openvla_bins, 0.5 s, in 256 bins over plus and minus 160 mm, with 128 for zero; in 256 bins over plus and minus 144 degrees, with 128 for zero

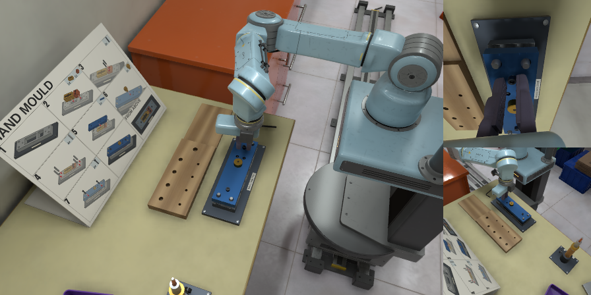R 64 -6 912, 0 62 78, 99 12 -10, 14. Camera 1520, -1 -62 -79

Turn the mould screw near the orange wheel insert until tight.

127 128 129 128 128 128 0
